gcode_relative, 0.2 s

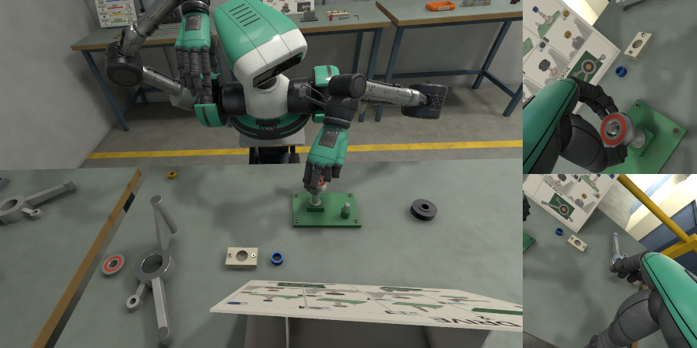R 381 -107 314, -1 1 -100, 100 0 -1, 96, tips 15 -12 123, 21 106 124, 4 106 125, -13 107 122, -28 104 102. L 527 142 113, 1 0 -100, -90 43 -1, 40, tips 14 -19 124, 24 -73 126, 6 -74 126, -10 -43 56, -22 -42 50. Base. Camera 980 77 573, -72 -11 -69, -6 99 -9

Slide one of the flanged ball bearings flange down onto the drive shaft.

T2 G91 G1 X0.4 Y-0.4 Z-16.2 A0.0 B0.0 C0.0 S24.9
